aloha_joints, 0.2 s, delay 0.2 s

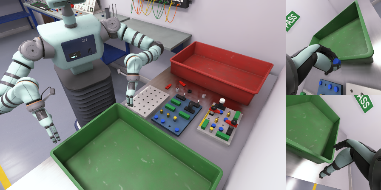R joints 37 54 -7 121 85 -116 77, 509 -293 192, 0 1 -100, 100 0 0, 81, tips 13 -10 103, 18 89 104, 3 90 105. L joints 65 48 -48 110 80 -84 54, 524 77 159, 0 0 -100, -78 63 0, 15, tips 13 -26 104, 20 -54 105, 6 -53 105. Torso joints 203. Base. Camera 1089 -223 783, -62 41 -67, 57 82 -3
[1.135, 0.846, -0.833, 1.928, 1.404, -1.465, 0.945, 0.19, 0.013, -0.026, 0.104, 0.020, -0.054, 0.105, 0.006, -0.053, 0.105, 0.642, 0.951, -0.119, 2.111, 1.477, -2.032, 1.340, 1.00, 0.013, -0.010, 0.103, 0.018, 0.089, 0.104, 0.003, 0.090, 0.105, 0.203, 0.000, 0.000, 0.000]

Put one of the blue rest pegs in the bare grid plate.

[0.857, 1.063, -0.764, 2.098, 1.321, -1.277, 0.806, 0.00, 0.015, -0.038, 0.100, 0.019, -0.048, 0.103, 0.005, -0.049, 0.103, 0.641, 0.950, -0.119, 2.110, 1.476, -2.031, 1.339, 1.00, 0.013, -0.010, 0.103, 0.018, 0.089, 0.104, 0.003, 0.090, 0.105, 0.203, 0.000, 0.000, -0.001]
